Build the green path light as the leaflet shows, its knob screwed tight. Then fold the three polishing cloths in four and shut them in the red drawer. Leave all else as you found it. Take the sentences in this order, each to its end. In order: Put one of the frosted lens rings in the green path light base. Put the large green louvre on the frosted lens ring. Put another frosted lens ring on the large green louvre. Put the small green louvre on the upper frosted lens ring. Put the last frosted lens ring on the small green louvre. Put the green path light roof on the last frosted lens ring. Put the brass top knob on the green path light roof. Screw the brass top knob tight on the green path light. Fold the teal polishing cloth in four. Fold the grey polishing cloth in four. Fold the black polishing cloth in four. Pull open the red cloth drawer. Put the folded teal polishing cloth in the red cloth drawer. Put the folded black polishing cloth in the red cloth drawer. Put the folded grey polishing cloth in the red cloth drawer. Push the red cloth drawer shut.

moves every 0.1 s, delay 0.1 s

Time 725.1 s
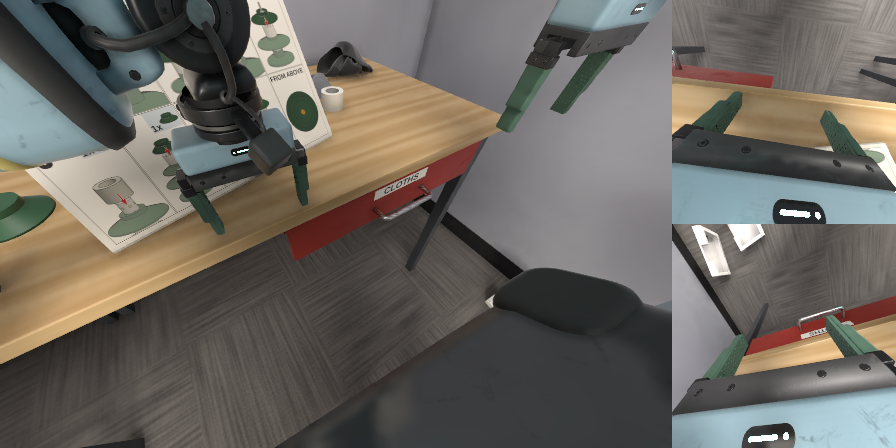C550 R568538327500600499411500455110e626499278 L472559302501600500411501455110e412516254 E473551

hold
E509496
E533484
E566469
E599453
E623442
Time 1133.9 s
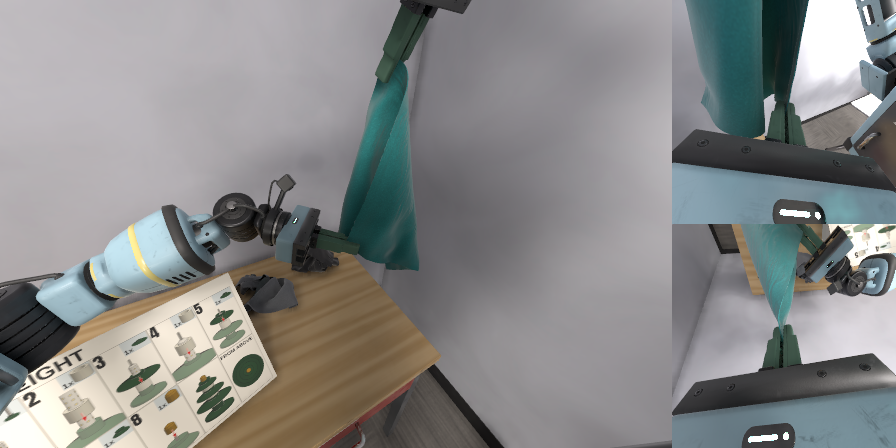C534 R514502338469587538423500436002e588496286 L508565324597518485485500401002e394568287 E494534

hold
hold
hold
hold
hold
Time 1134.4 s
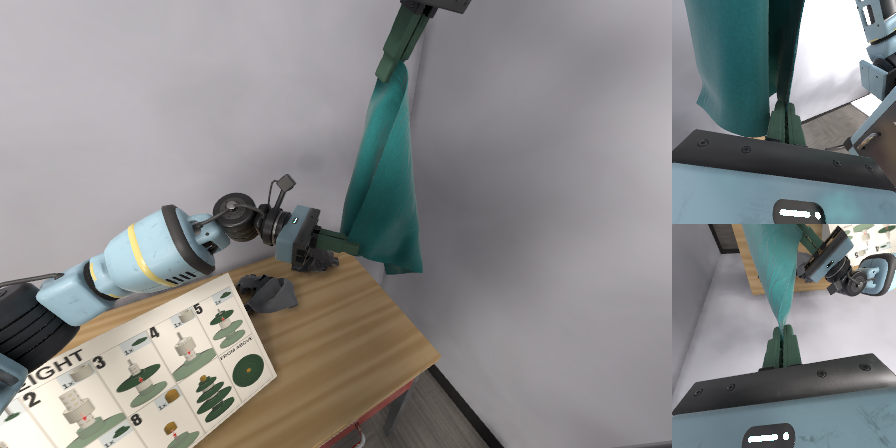C534 R514502338469587538423500436002e588496286 L508565324597518485485500401002e394568287 E494534

hold
R503504502498506499500 L496500501500499503500
R506509503497512499500 L493500502500497506500
R506510504497514500500 L491500502501497508500
R507510504497514500500 L491501501501497508500
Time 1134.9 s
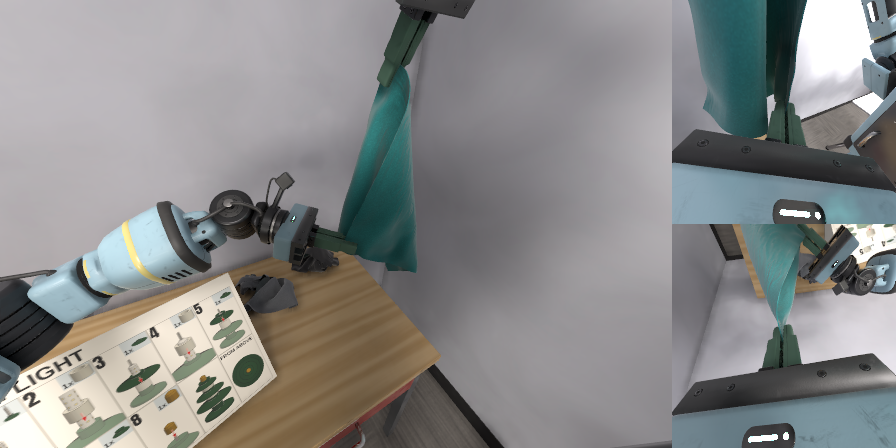C534 R516505339475589538416499446002e588496286 L506565324596524488487500401002e391563286 E494534

R507510504497514499500 L492501501500497507500
R507510504497514499500 L492500501500497507500
R506510503497514499500e498497499 L492500500500497507500
R507510503497514499500e498496498 L492500501500497507500
R507510503497514499500 L491501501500497507500
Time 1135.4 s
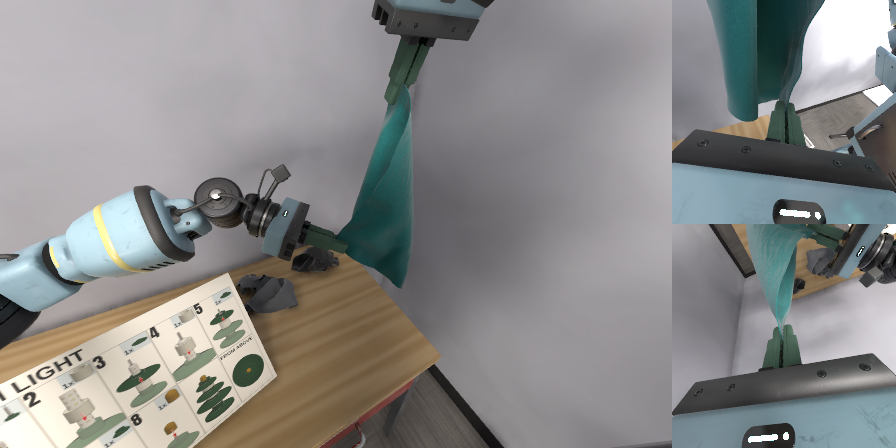C534 R519510341486591539405498470002e587495285 L502565325593537493493499400002e388555285 E494534

R507511504497514500500 L492501501500497508500
R506510504497513500500 L492500502500497508500
R506510503497514499500 L491500502501497507500
R506510503497514499500 L491500501501497507500
R506510503497514499500 L491500500500497507500
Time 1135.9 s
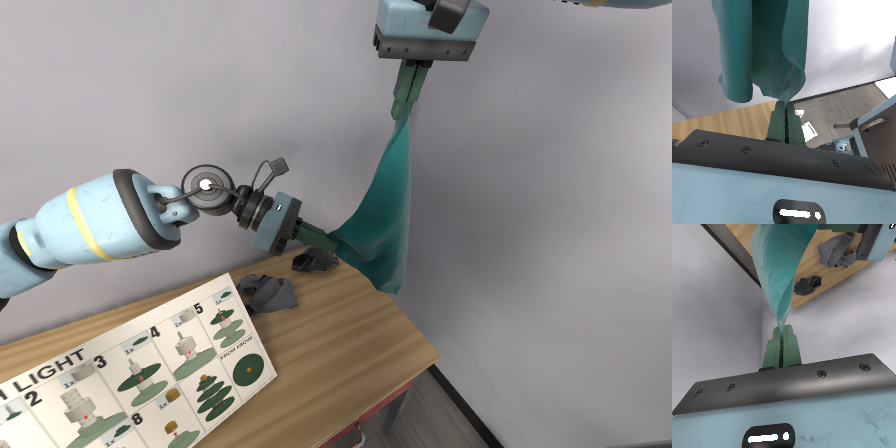C534 R523516343497593536400498496002e585495286 L497565326587549498498499400002e385547284 E494534

R507510503497514500500 L492500501500497507500
R507510503497514500500 L492500501500497507500
R507509503497514499500 L491500501500497508500
R506511503497513500500 L491500502501497508500
R506517506498513503500e504504502 L492504507502496508500
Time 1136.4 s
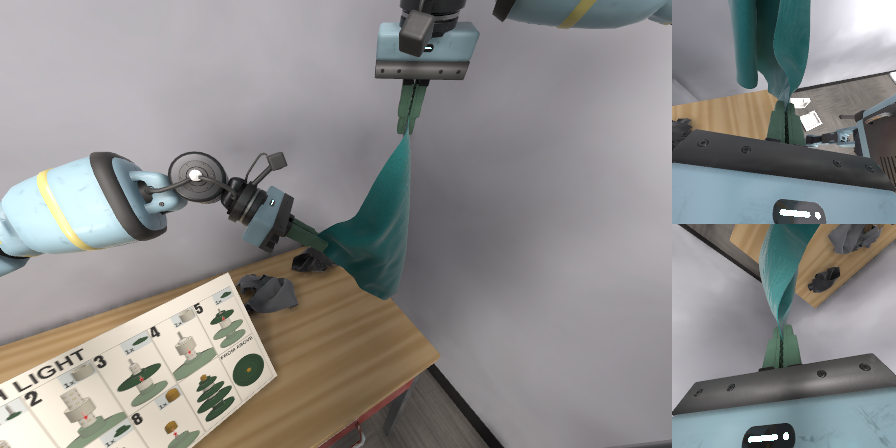C534 R526522345507595530403500522002e583496288 L492565327579561503504500400002e385539282 E494534

R507524511499513507500e511508503 L494508512503495510500e505483502
R507527513500512509500 L495509514504495511500e508482503
R507526512500512509500 L496507514505496511500e509483502
R506528512500512508500 L495509513504495510500
R505528512500512508500 L494508514504495510500
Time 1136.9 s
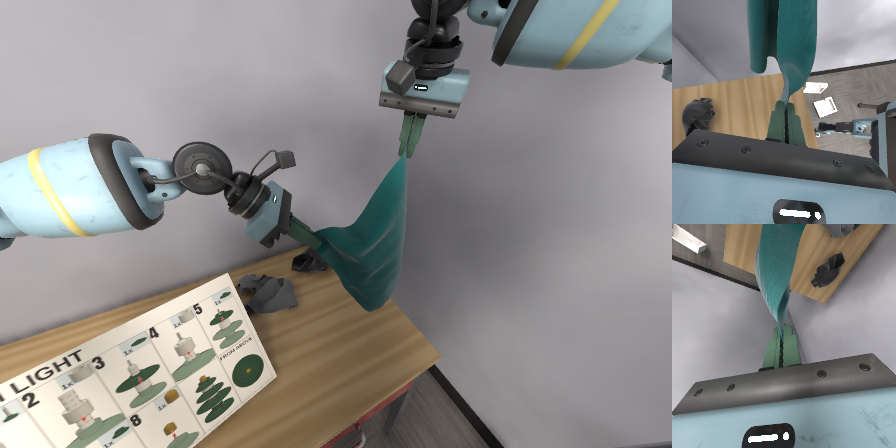C534 R530535350501596527411488545002e590502289 L489569332566574513511508401002e388531283 E494534

R506527512500512509500 L493509515504495511500
R506527512501512509500 L494508514505495511500
R507527513501512509500 L495508513505495510500
R506527512500512509500 L494508514504495510500
R506526512500512509500 L493508514504495511500
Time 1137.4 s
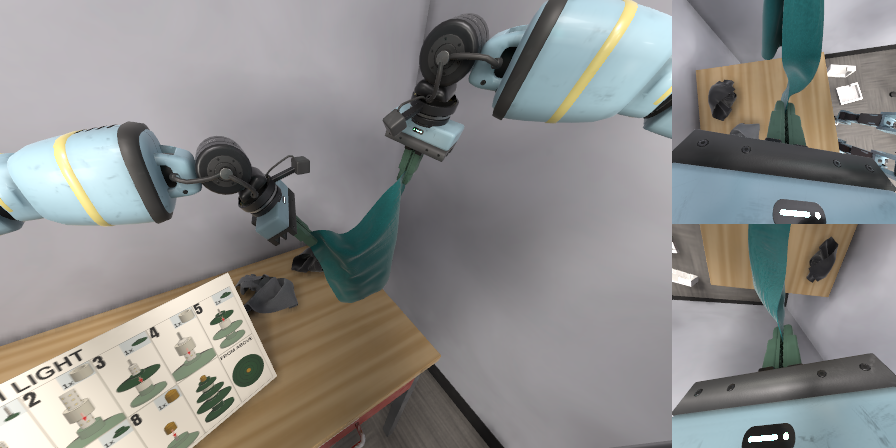C534 R533550357492595529427474563002e597511292 L486574340549584525518519403002e394525285 E494534

R506527513500512508500 L493507514504495511500
R506527513500512508500 L494507514504495510500
R506527512500512509500e509512501 L494508513504495510500
R506527512501512509500 L494507513505496511500
R507526513501512508500 L493506514505496511500
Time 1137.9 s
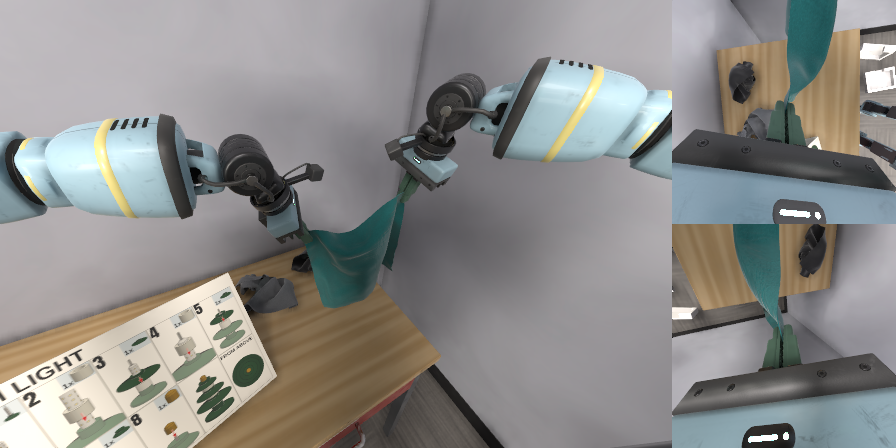C534 R537565363483593532448464578002e603518292 L482578348529589535521530407002e403520287 E494534

R507526513500512508500 L494507513504495511500e519490504
R507527513500512509500 L494507514504495510500e519490503
R507527513501512509500 L493507513505495510500e518493504
R506524512501511508500 L494505512505495510500
R504516507500507505500 L496504507
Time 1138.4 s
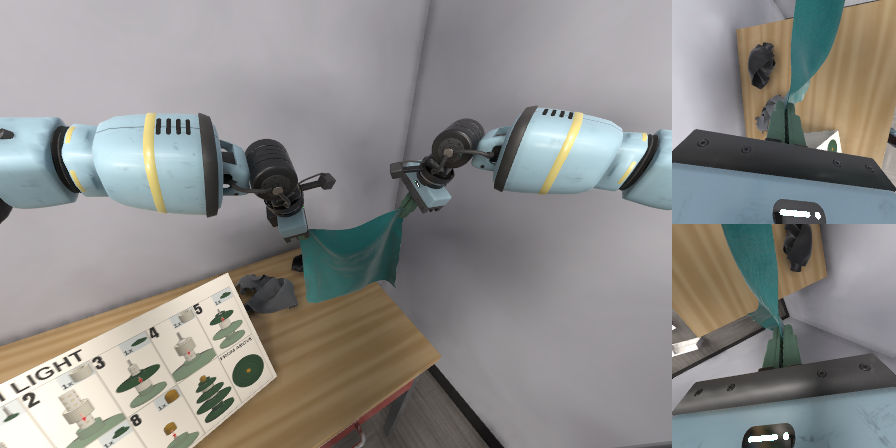C534 R540579370476590537473457586002e607527293 L479581355507589544522542412002e412516289 E494534

L499500503501499502500
hold
hold
hold
hold
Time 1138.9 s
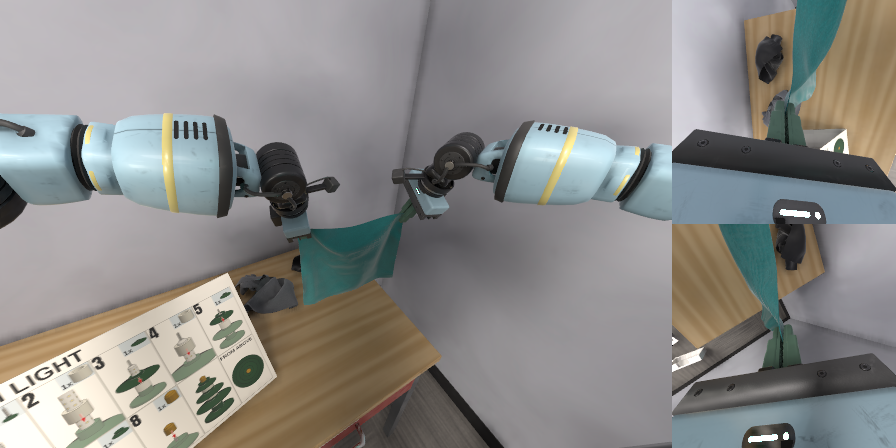C534 R541582371475589538478457587002e607527293 L478582356503589546522544413002e414515289 E494534

L500500500
hold
hold
hold
hold
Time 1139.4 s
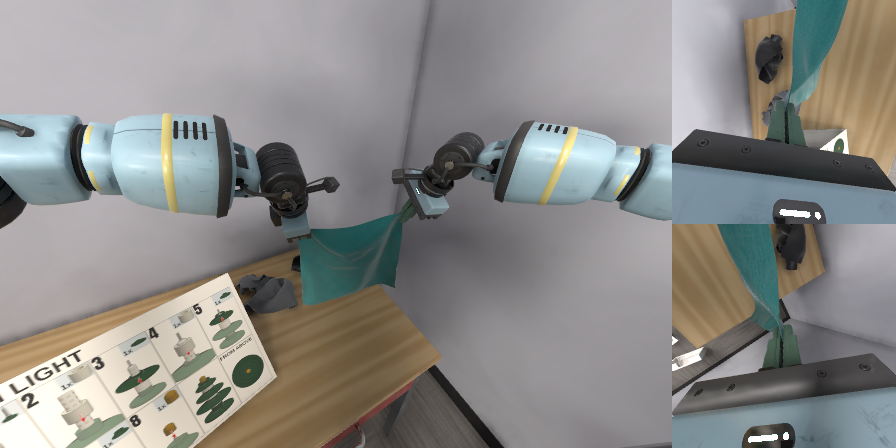C534 R541582371475589538478457587002e607527293 L478582356503589545522544413002e414515289 E494534

hold
hold
hold
hold
hold
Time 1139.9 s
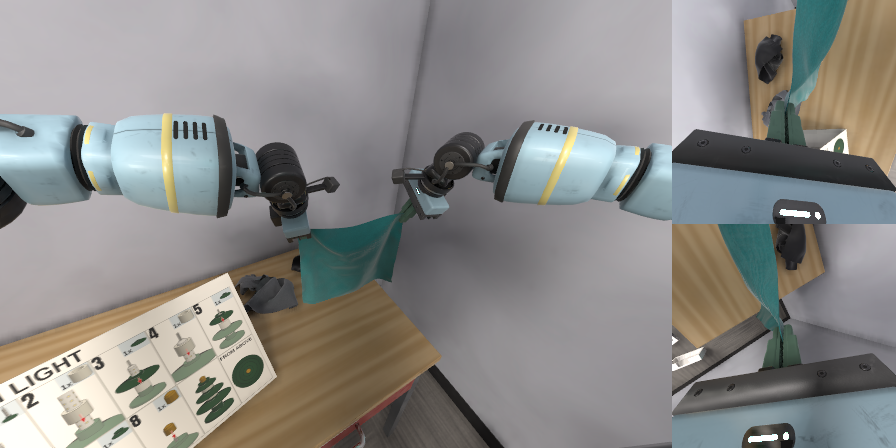C534 R541582371475589538478457587002e607527293 L478582356503589545522544413002e414515289 E494534

hold
hold
hold
hold
hold
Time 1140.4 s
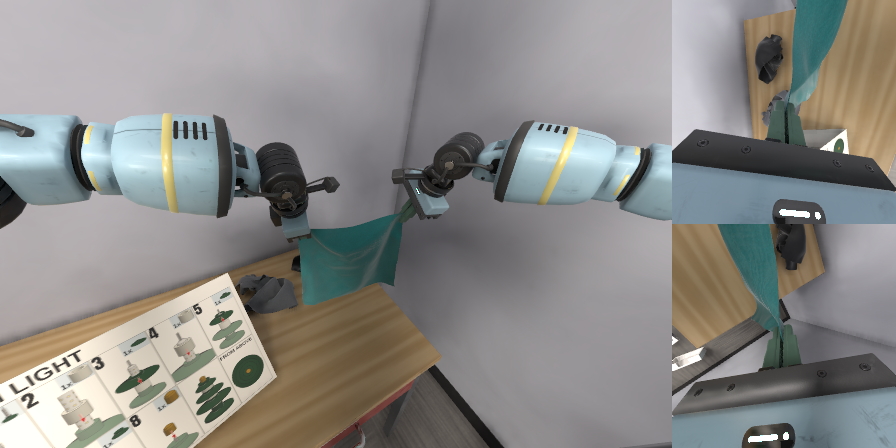C534 R541582371475589538478457587002e607527293 L478582356503589545522544413002e414515289 E494534

hold
hold
hold
hold
hold
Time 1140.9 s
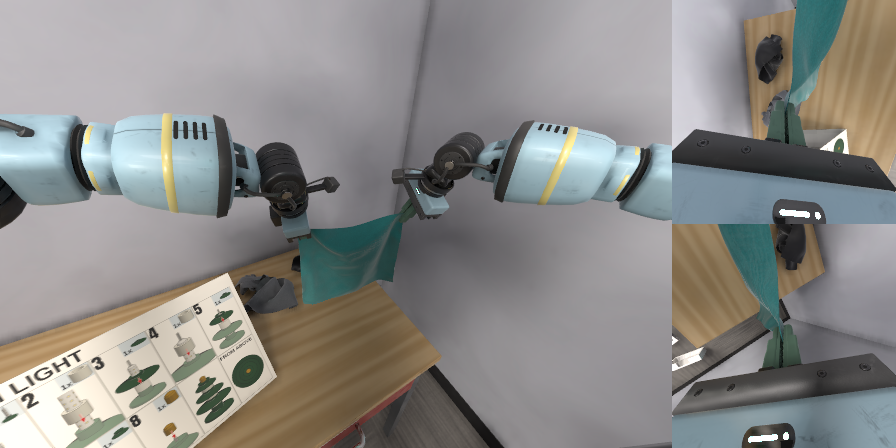C534 R541582371475589538478457587002e607527293 L478582356503589545522544413002e414515289 E494534

hold
hold
hold
hold
hold
